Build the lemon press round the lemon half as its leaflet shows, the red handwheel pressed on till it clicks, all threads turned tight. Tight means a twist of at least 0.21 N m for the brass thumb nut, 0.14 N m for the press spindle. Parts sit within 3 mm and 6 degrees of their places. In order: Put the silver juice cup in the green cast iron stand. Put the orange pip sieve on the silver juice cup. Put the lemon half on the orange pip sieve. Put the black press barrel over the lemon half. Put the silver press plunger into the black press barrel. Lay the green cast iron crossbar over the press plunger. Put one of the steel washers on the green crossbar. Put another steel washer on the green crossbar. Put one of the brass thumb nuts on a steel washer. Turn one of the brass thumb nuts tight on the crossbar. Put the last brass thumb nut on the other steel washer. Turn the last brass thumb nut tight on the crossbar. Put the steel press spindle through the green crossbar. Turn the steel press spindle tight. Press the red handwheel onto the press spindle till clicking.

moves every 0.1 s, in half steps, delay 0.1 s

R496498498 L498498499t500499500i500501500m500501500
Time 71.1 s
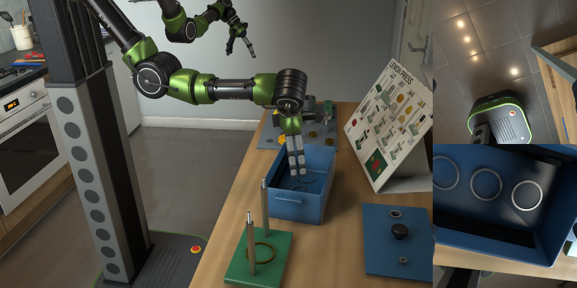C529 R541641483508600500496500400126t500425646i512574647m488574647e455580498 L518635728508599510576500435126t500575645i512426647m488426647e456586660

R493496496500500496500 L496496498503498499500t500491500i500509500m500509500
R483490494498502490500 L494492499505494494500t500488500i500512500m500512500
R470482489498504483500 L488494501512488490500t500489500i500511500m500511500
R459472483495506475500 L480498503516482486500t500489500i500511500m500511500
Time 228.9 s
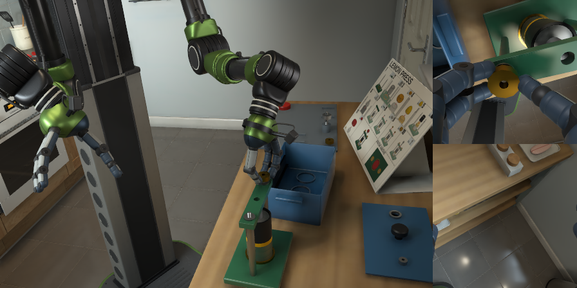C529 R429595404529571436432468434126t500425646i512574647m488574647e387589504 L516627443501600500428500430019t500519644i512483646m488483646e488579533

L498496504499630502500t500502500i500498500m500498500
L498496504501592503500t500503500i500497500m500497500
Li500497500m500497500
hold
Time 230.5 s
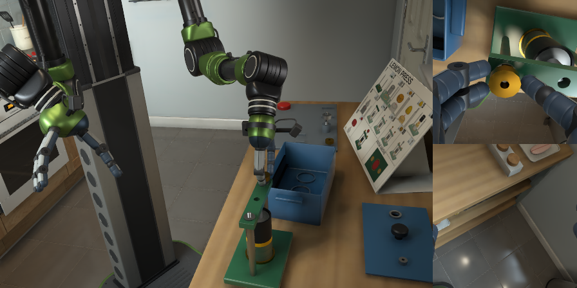C529 R429595404529571436432468434126t500425646i512574647m488574647e387589504 L516627443500600501492501400024t500522644i512481646m488480646e483582538

L497498501498544499500t500498500i500502500m500502500
L498500504498608499500t500488495i500509497m500511496
L498500504500630500500t500477489i500518492m500518492
L498498504499634502500t500479490i500517493m500515494
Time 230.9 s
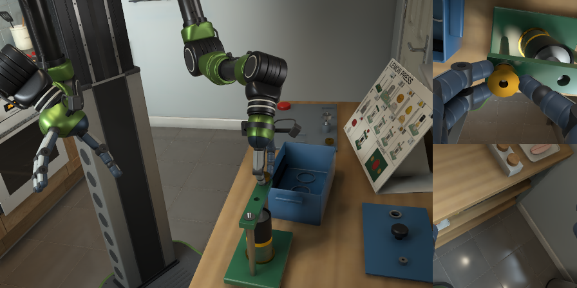C529 R429595404529571436432468434126t500425646i512574647m488574647e387589504 L516627443501600500461500408020t500520644i512481646m488483645e484581537

L499496502499636502500t500481492i500516494m500513496
L498496504499636502500t500485494i500513496m500510497
L498496504499620502500t500490496i500509497m500507498
L499496502499544502500t500496499i500503499m500503499
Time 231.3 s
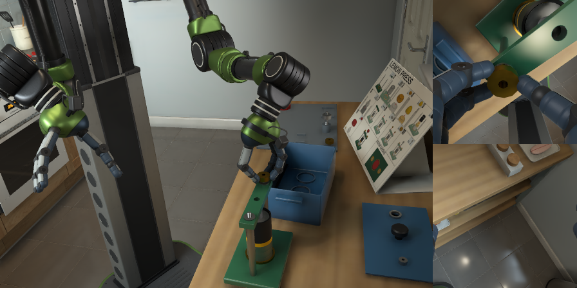C529 R429595404529571436432468434126t500425646i512574647m488574647e387589504 L516627443501600499404500473020t500519644i512481646m488483645e493573525

L500496500501458503500t500501500i500499500m500499500
L500498500501394503500t500502500i500499500m500499500
L502498501500372500500i500499500
L501498503500366500500
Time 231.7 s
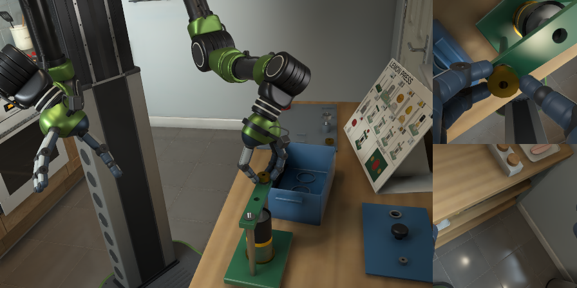C529 R429595404529571436432468434126t500425646i512574647m488574647e387589504 L516627443500600500423500436024t500522644i512480646m488480646e490577530

L499498502498366499500t500502502m500499501
L499498502498364499500t500499500i500502500m500502500
L500498500496380498500t500493498i500506498m500505498
L500498500496458498500t500482493i500514495m500514495
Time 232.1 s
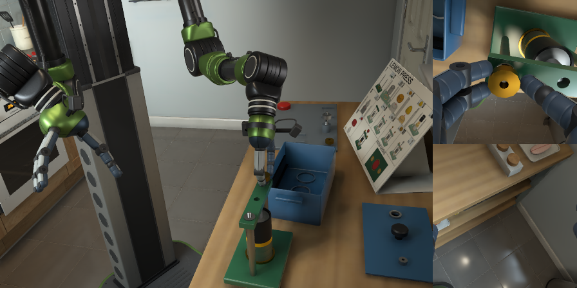C529 R429595404529571436432468434126t500425646i512574647m488574647e387589504 L516627443500600501484501401025t500522645i512481646m488480646e484581537

L497498501498544499500t500475488i500520492m500521492
L498498504500606500500t500479491i500518494m500520493
L498498504500630500500t500485494i500513496m500514495
L498498504497636501500t500484494m500514495
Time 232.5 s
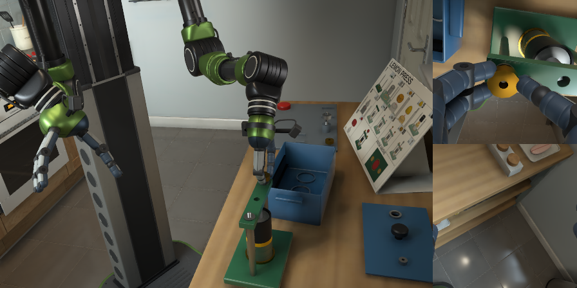C529 R429595404529571436432468434126t500425646i512574647m488574647e387589504 L516627443501600500462501408018t500519643i512484645m488482645e484581537

L498498504499636502500
L498498504499636502500t500486495i500511496m500512496
L498498504499620502500t500490497i500508498m500509498
L498498504501544503500t500497499i500503499m500503499
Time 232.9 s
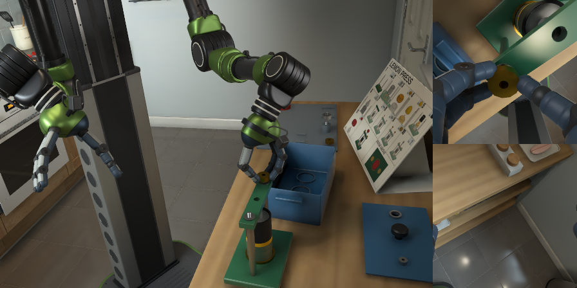C529 R429595404529571436432468434126t500425646i512574647m488574647e387589504 L516627443501600499406500465019t500519644i512484645m488482646e491575527

L499498502501458503500t500501500i500499500m500499500
L499498502502394501500t500502500i500498500m500498500
L498498504500372500500
L498498504500366500500
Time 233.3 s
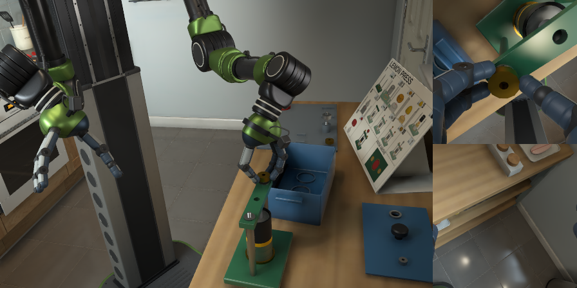C529 R429595404529571436432468434126t500425646i512574647m488574647e387589504 L516627442500600500417500445023t500522644i512482646m488480646e491575528

L499500502498366499500t500498499i500501499m500502499
L502500501498364499500t500497499i500502499
L500498500498380499500t500503502i500500501m500502501
L499498502496456498500t500494499i500505499m500506499
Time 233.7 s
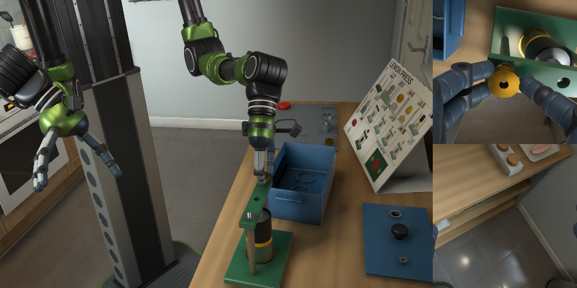C529 R429595404529571436432468434126t500425646i512574647m488574647e387589504 L517627443500600501483501401023t500521644i512482645m488480646e484581537

L496498503498544499500t500482493i500513495m500514495
L496500503498606499500t500474487i500521491m500521491
L497500501500628500500t500479490i500517493m500516493
L498498504500634500500t500480492i500517494m500516494
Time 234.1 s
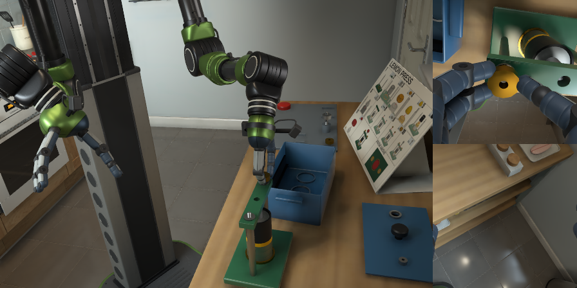C529 R429595404529571436432468434126t500425646i512574647m488574647e387589504 L516627443501600500461500408018t500518643i512483645m488483645e484582537

L498496504499636502500t500484494i500514495m500513495
L498498504499636502500t500495499i500505499m500505499
L498498504499628502500t500501500i500499500m500499500
L498496504499588502500t500501500i500498500m500498500
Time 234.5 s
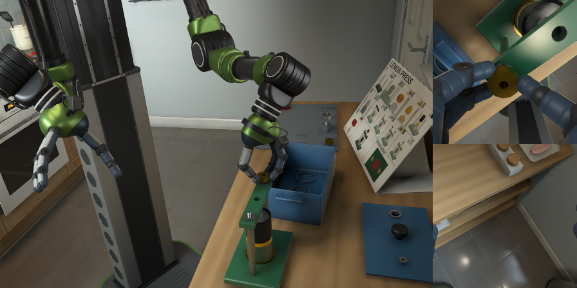C529 R429595404529571436432468434126t500425646i512574647m488574647e387589504 L516627443501600499406500466020t500519644i512483645m488483646e491575527

L496498503501544503500
hold
L498498504
hold
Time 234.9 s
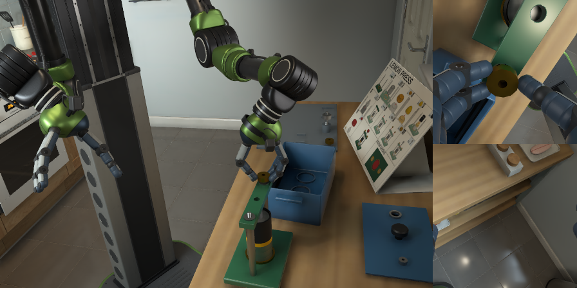C529 R429595404529571436432468434126t500425646i512574647m488574647e387589504 L516627443499600499400499494023t500520644i512480646m488480646e494571521

L499498502500492500500i500502499
L500498500501454498500
L502498501501412498500m500502499
L501498503500380500500
